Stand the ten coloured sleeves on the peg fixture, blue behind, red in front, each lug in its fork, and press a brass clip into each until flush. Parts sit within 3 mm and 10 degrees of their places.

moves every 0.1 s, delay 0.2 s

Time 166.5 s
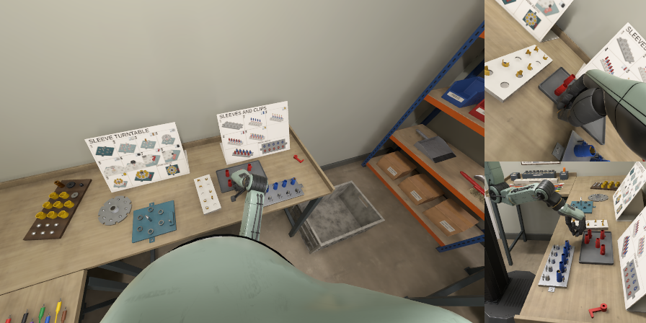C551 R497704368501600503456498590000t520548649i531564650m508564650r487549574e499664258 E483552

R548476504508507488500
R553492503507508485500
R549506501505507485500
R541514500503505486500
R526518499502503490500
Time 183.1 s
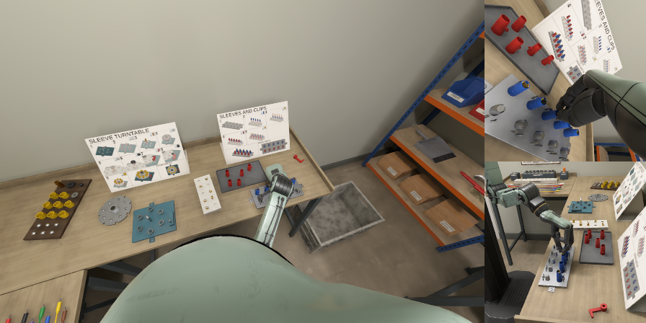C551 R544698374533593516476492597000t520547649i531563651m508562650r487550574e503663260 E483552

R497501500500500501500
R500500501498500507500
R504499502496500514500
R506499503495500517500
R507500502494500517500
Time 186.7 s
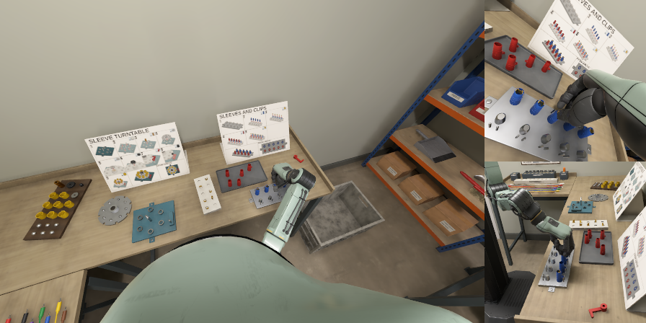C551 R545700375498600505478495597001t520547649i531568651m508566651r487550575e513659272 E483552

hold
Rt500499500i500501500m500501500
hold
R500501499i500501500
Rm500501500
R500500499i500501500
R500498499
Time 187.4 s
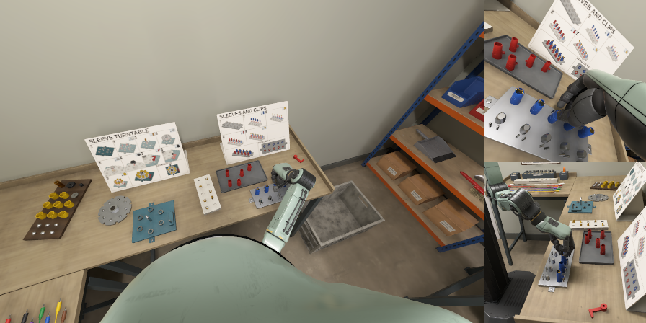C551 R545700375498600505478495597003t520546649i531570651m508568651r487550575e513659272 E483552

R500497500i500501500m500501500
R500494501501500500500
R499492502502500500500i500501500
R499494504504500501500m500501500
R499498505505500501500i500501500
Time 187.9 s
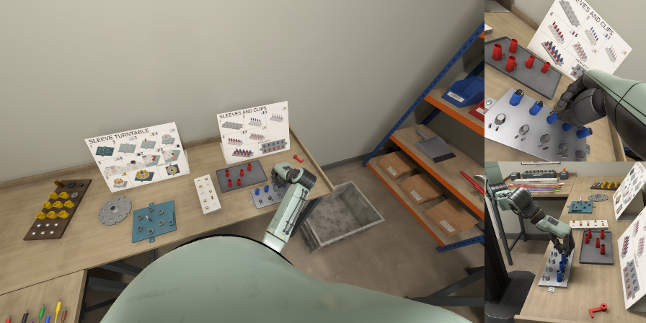C551 R545698375498600506478493597005t520546649i531571651m508569651r487550575e513659272 E483552

R499502504505500501500
R499506503i500501500m500501500
R499507502
R500505501501500500500i500501500
R500504500m500501500
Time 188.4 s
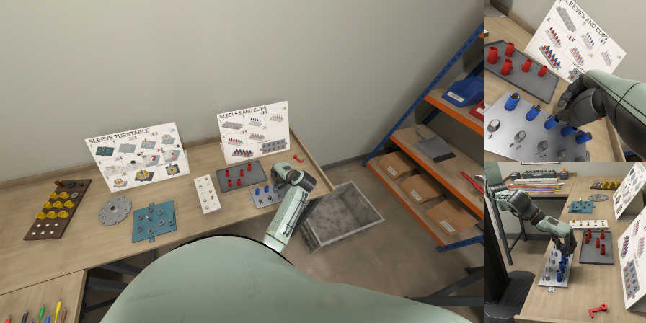C551 R545699378497599513478487597006t520546649i531572651m508570651r487550575e513660270 E483552

R500503499i500501500
R500503499
Ri500501500m500501500
Rt500499500
Ri500501500
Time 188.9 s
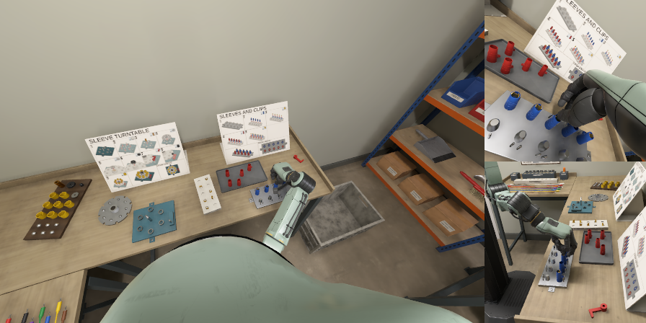C551 R545700378497599514478486597006t520548649i531574651m508571651r487550575e513660270 E483552

Rm500501500
Rt500499501i500501500
R500501500
R499493500i500501500m500501500
R496484500t500499500
R481482500499499500500i500501500
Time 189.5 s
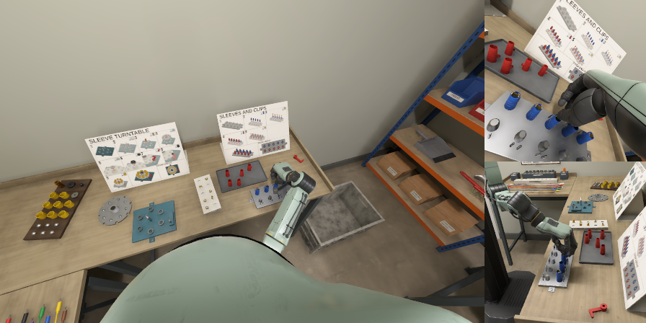C551 R545700378497599514478486597006t520548649i531575651m509573651r487550575e513660270 E483552

R465486499498498499500m500501500
R455493499498497499500i500501500
R455498499498497500500
R465500500m500501500
R477500500500498500500
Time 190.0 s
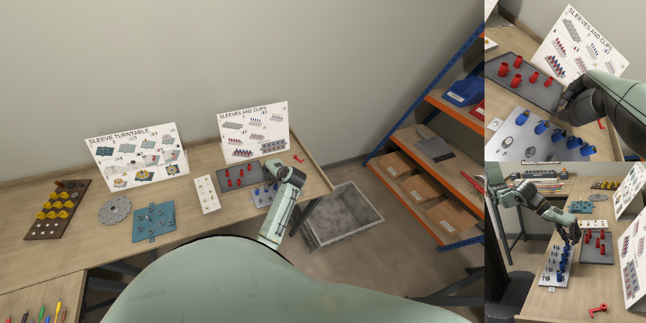C551 R532693377498599512476488596009t520547649i531576651m509574651r487550575e508661268 E483552

R489500499
R497500499500500501500m500501500
hold
hold
Rt500498500r500500501
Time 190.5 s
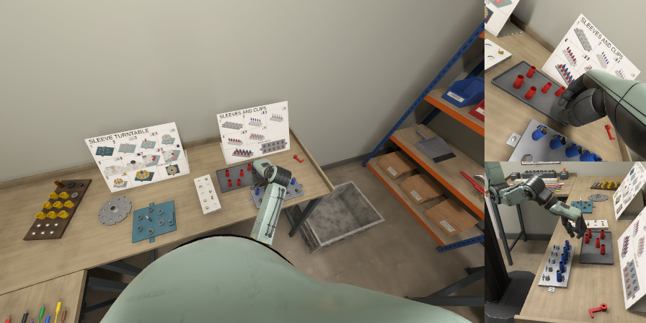C551 R520693377498599511473489596009t520547649i531576651m509575651r487550575e505662266 E483552

Rt500496500i500498500m500499500r500499503
Rt500494499i500500499m500500499r500499504
Rt500492500i500503499m500503499
Rt500490500i500507499m500507499r500500502
Rt500489500i500510500m500510500
Rt500489500i500511500m500511500
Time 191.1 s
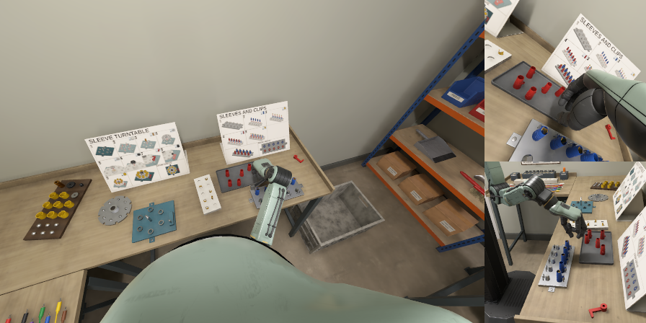C551 R520693377497599511474489596015t520542648i531576650m509576650r487549578e505662266 E483552

Rt500489500i500511500m500511500
Rt500489500i500511500m500511500
Rt500488500i500511500m500511500
Rt500488500i500511500m500511500
Rt500488500i500511500m500511500
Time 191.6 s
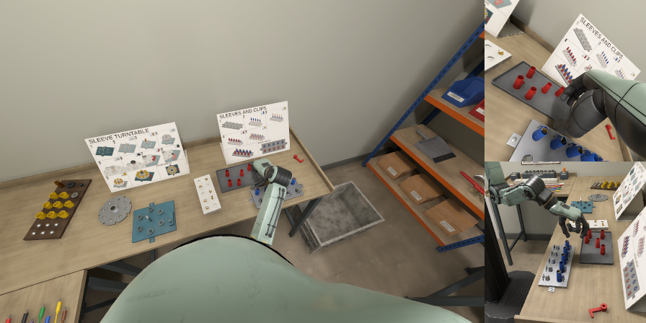C551 R520693377497599511474489596048t519525649i531593650m509592650r487549579e505662266 E483552

Rt500495500i500504500m500505500
R494500501499499500500t500510500i499492500m499493500
R484500502498498500500t500514500i499487500m499488500
R470499502497497500500t500512500i500488500m500488500
R456498502497496500500t500509500i500490500m500490500
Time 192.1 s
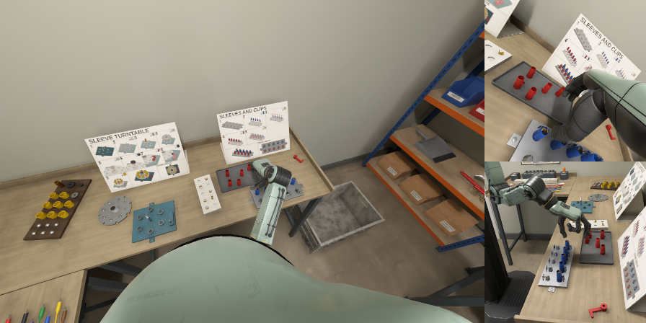C551 R519693377497599510473490596070t519514649i531603650m508603650r487549579e505662266 E483552

R443498502496496500500t500508500i500490500m500490500
R436498501496496499500t500509500i500489500m500490500
R433498501497495499500t500510500i500489500m500489500
R432499500498495500500t500504500i500490500m500489500
R432501498499496500500t500504500i500495500m500495500
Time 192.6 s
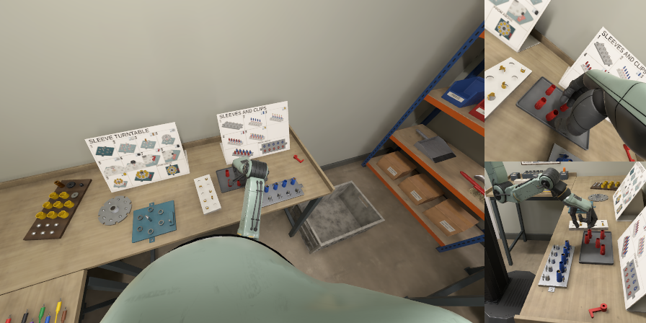C551 R494692378498600503467497594034t519531649i531584650m508585650r487549579e499662268 E483552

R432505497499497500500t500500499i500499500m500499500
R438512496500497500500t500503499i500499500m500500499r500500499
R448520495500498500500t500501500i500498500m500498500r500500501
R465524495500499500500t500502500i500499500m500498500r500500499
R483523497500499500500i500499500m500499500r500500498
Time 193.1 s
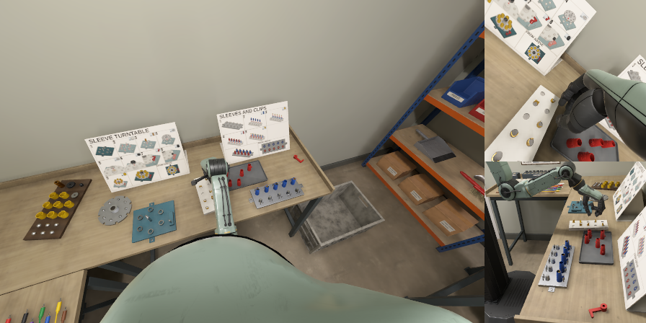C551 R454696377500600500459500591018t520538648i531575650m508576650r487549579e490661270 E483552

R495516499t500501500m500499500r500500501
R500507500
hold
Rt500499500
hold
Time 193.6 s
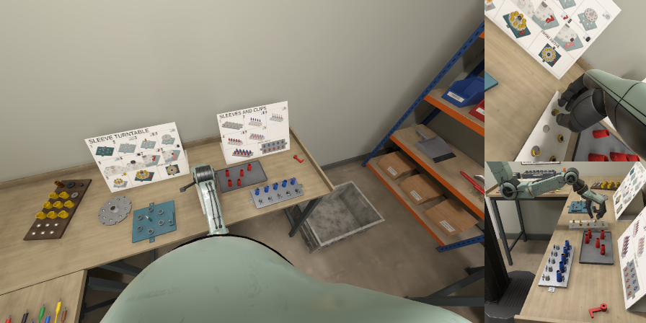C551 R447704375500600499459501591015t520539649i531574650m508574650r487549580e488661269 E483552

R498504500
R493510501500501500500
R493513501
R496514501
R499511500
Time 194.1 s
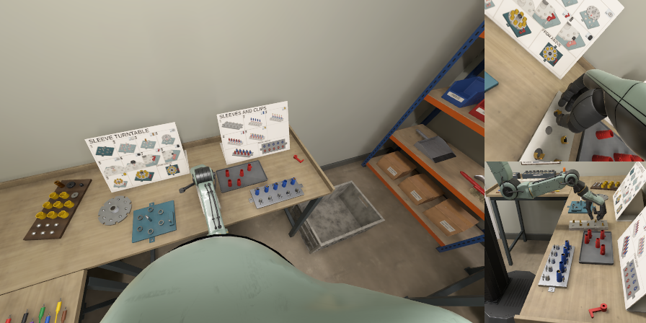C551 R445707376500600499459501591016t520538649i531574650m508574650r487549580e488661269 E483552

hold
hold
hold
Rt500503500i500496500m500496500
Rt500504500i500495500m500495500
Rt500504500i500495500m500495500
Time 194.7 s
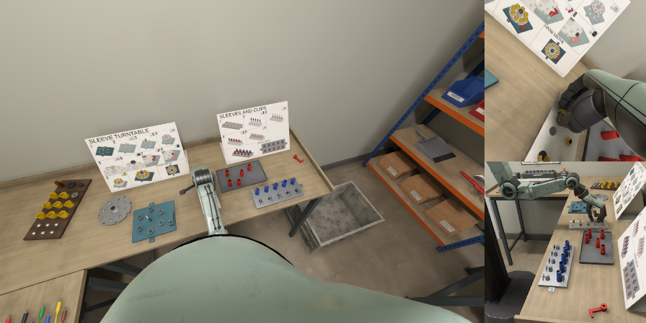C551 R444710376500600500459500591016t520538649i531574650m508574650r487549580e488661269 E483552

Rt500504500i500494500m500495500
Rt500504500i500494500m500495500
Rt500504500i500494500m500495500
Rt500504500m500496500
Rt499504500
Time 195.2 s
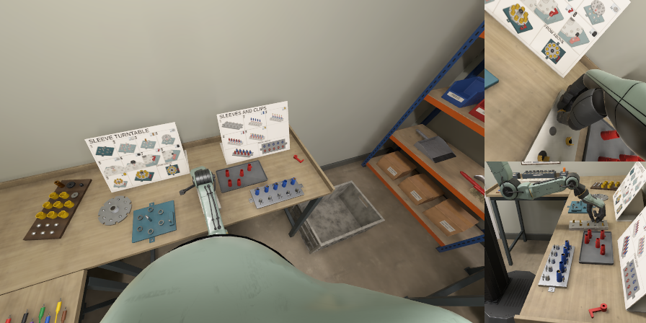C551 R444710376500600500459500591003t520544649i531566650m508566650r487549580e488661269 E483552

Rt500503499i499498499m500499499r500500499
Ri499497499r500500496
R500499500m500498499
R500491500i500498499r500500496
R502481500r500500497
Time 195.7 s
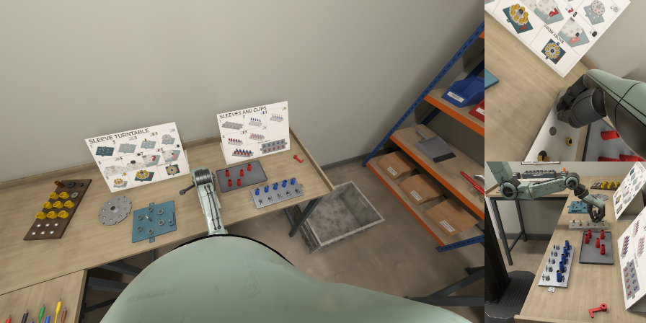C551 R444710376500600500459500591000t520546649i531563650m508564650r487549579e488661269 E483552

R508469502
R517461505501501501500
R532460507
R547465508501501500500
R557475507500502499500
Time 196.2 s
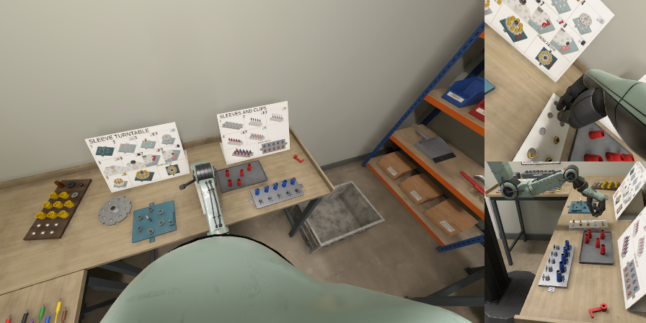C551 R448698377499600501460499592000t520546649i531562650m508563650r487549574e489661270 E483552

R562485505500502498500
R563493504500503497500
R564498502501503496500
R565500501501502495500
R564502501501502495500
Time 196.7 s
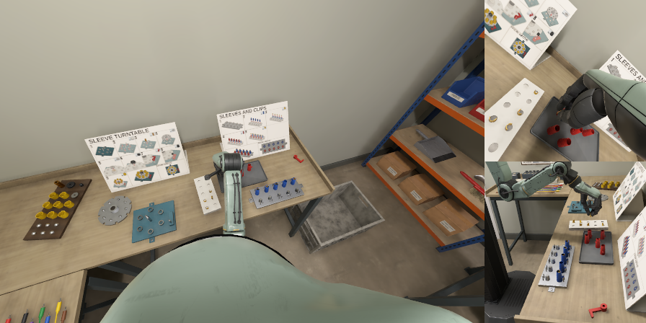C551 R478686380501600502463498593000t520546649i531562650m508563650r487549574e495661272 E483552

R564504501502503495500
R564506499503503494500
R563507498504502493500
R562507497504502492500
R562508497505502490500
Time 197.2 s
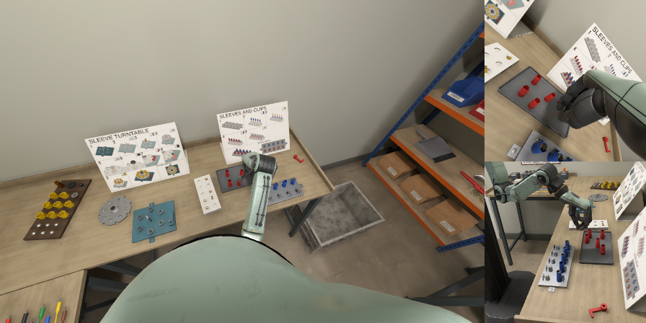C551 R514687380509599506467497594000t520546649i531562650m508563650r487549574e503661272 E483552

R561509497505501489500
R554511497504501489500
R544513497504500489500t501503499m500499499r500501499
R527515498503500492500
R512515499501500495500
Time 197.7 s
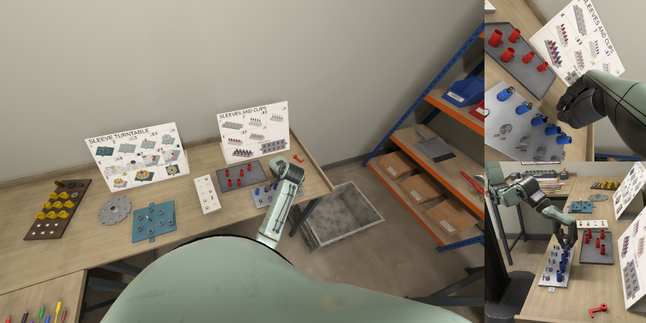C551 R548692379526596514469495595000t520546649i531562650m508563650r487549574e509660270 E483552

R503510499
R500504500
hold
hold
R499499500
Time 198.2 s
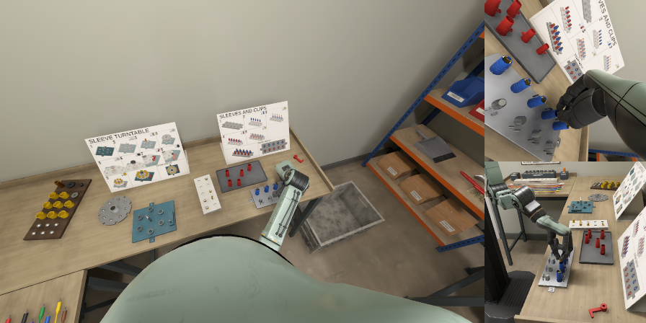C551 R556698378533593516468495595000t520546648i531562650m508563650r487550573e510661268 E483552

R498500501500499500500i499499500
R499502501
R500504500t501502499r500500501
R500504500
R499504500
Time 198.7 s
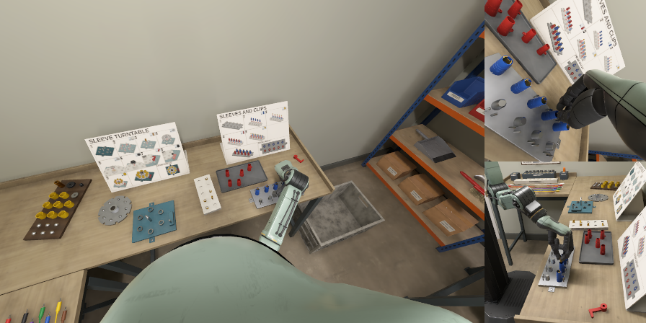C551 R556698379533593516467495594000t520546648i531563650m508563650r487550573e510661269 E483552

R498502500r500499501
R497501500500500501500
R500500501498500507500
R504499502495500514500
R507499503494500517500
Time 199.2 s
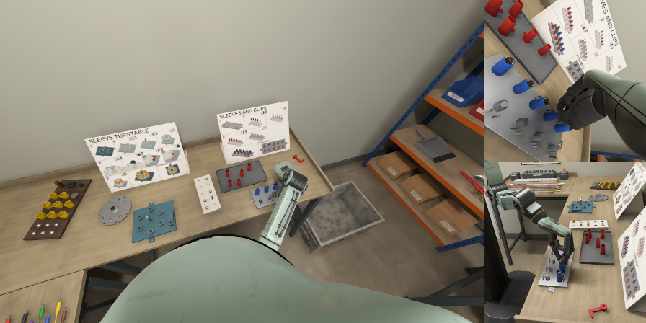C551 R555700379531594516467495594000t520546648i530563650m508563650r487549575e510661268 E483552

R507500502495500517500
R506500501496500514500
R504500501497500510500
R503501501498500507500
R503501500498500505500
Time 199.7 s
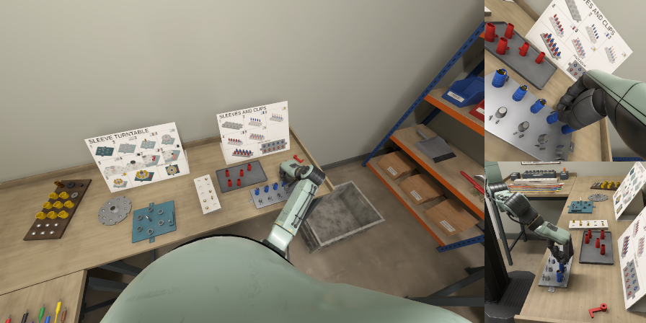C551 R557700379504600507469494595000t520546648i530563650m508563650r487549575e519656277 E483552

R502500500499500503500
hold
hold
Rt500501500i500501500m500501500
Rt500501500
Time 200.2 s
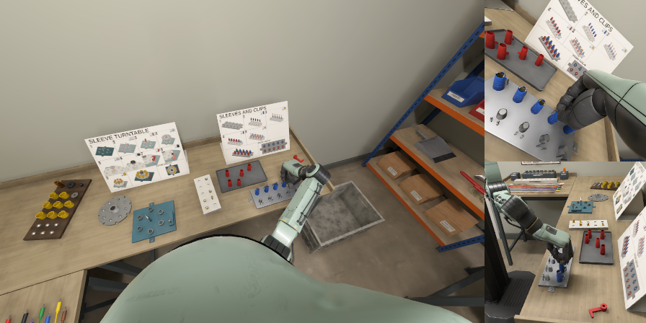C551 R557700379497600505469494595000t520546648i530563650m508563650r487549575e523654280 E483552

Rt500501500
Rt500500499i500501500m500501500
hold
Ri500501500
Ri500501500m500501500
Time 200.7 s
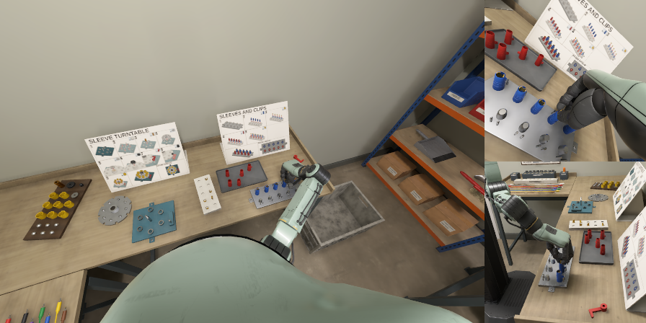C551 R557700379497600505469494595000t520546648i531564651m508565650r487549575e523654280 E483552

Rt500500501
Ri500501500
Ri500501500m500501500
hold
Ri500501500m500501500
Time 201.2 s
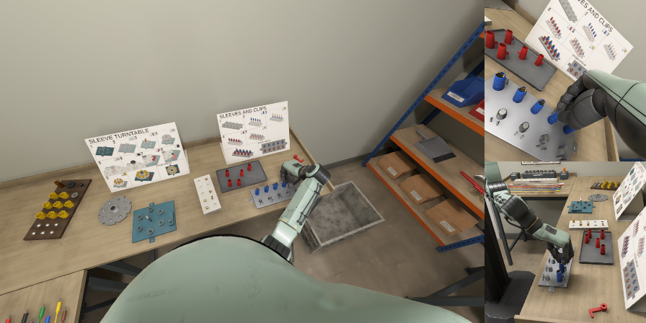C551 R557700379497600505469494595001t520546648i531566650m508566650r487549575e523654280 E483552

Rm500501500
Ri500501500
Rm500501500
Ri500501500
R501500499m500501500
R501499499i500501500
R500497499m500501500
R499493501i500501500
R499491502502500500500m500501500
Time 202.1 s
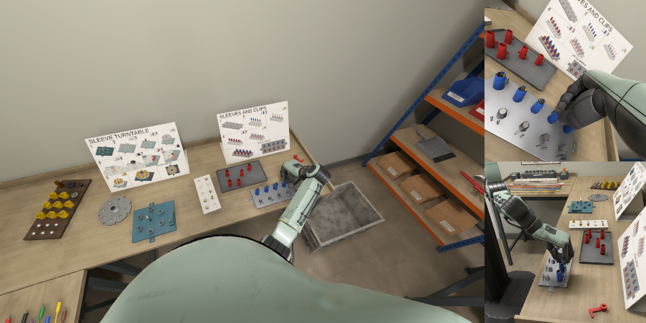C551 R558700379497600505469494595003t520546648i531568650m508568650r487549575e523654280 E483552

R499494504504500501500i500501500
R499499506505500502500m500501500
R499502506505500501500i500501500
R499505503m500501500
R499506501501500500500i500501500
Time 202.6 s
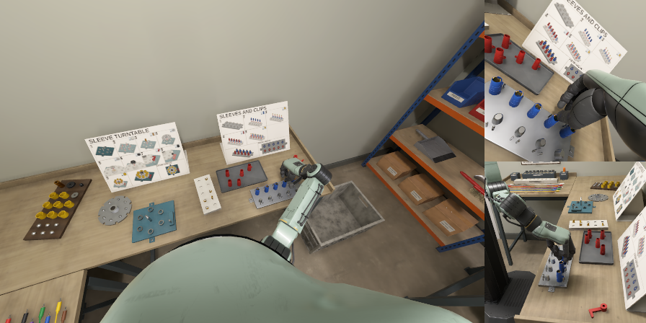C551 R557697381496599511469489594004t520546648i531569650m508569650r487549575e523655280 E483552

R500506500m500501500
R500505500i500501500
R500503500m500501500
R500502500i500501500
Rm500501500
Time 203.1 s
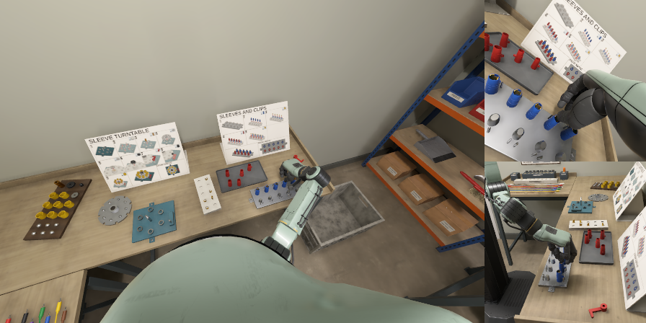C551 R557700382496599513469486594005t520546648i531570650m508570650r487549575e522655279 E483552

Ri500501500
Rm500501500
Ri500501500
Rm500501500
R499501500i500501500
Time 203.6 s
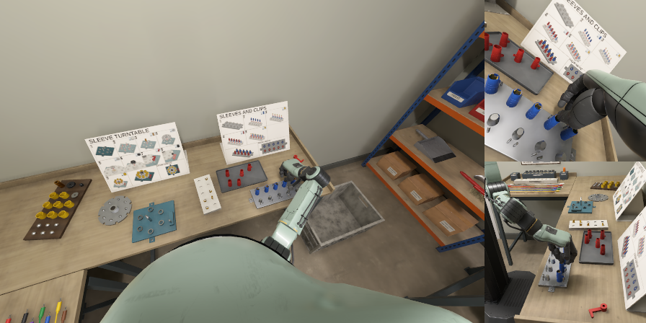C551 R557700382496599513469486594006t520547648i531572650m508572650r487549575e522655279 E483552

R500495500m500501500
R500488499499501500500i500501500
R497486497496505501500m500501500
R493489495493508502500i500501500
R493495495493508501500m500501500
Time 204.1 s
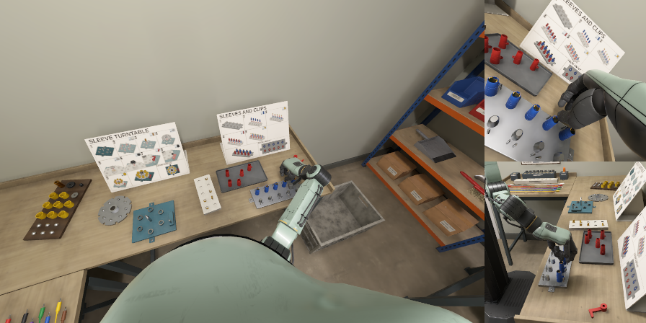C551 R556696381496599510472489595008t520546648i531573650m508573650r487549575e522655279 E483552

R495500496494507501500i500501500
R497502497497505501500m500501500
Ri500501500
Rm500501500
Ri500501500
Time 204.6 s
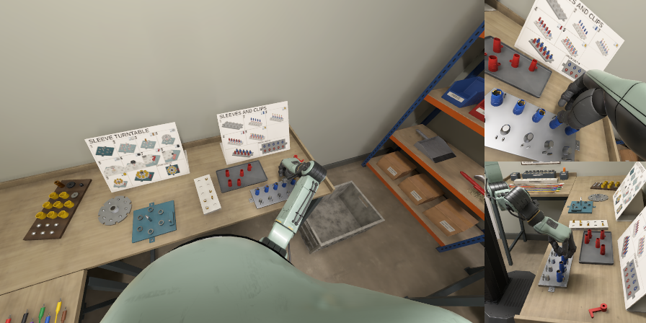C551 R554695379495600503483496598009t520546648i531574650m508574650r487549575e520656279 E483552

Ri500501500
Rt499494502i499508502m499497497
Rt499477504i498521503m498484483r500500501
Rt500462503i493538501m499476461r500500502
Rt501456499i494537498m500483451r500500504
Rt501463496i494528495m501493463r500500504
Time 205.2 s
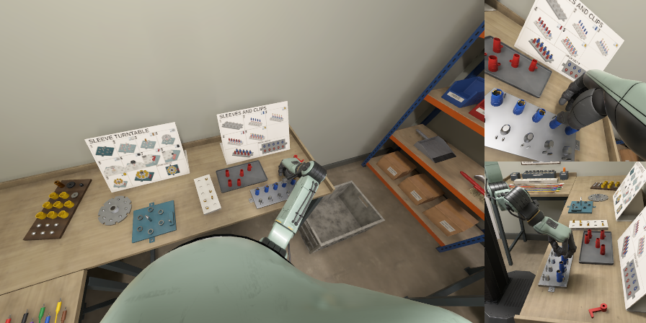C551 R554695379495600503483496598019t519538651i530584653m507569644r487549575e520656279 E483552

Rt500477496i495513496
Rm501500494
Rm500501495
R500500500499500500500t500504501i499498501
R499500499498501501500t499509501i499494501m500501498
